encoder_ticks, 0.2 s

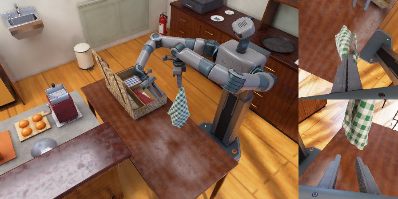R joints 92 55 -101 91 144 -70 92, 569 -216 256, -25 75 -61, 95 32 0, 37. L joints 117 4 -89 80 -61 103 28, 537 -63 461, -7 9 -99, -77 -64 0, 1. Torso joints 795. Base. Camera 1287 687 1403, -39 -58 -71, -82 58 -1
3095,2678,895,3085,3690,1246,3099,37,3381,2092,1031,2961,1357,3215,2369,1,795,0,0,2048

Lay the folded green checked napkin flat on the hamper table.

3089,2700,898,3115,3702,1276,3117,37,3387,2094,1022,2964,1351,3205,2280,0,796,0,0,2048
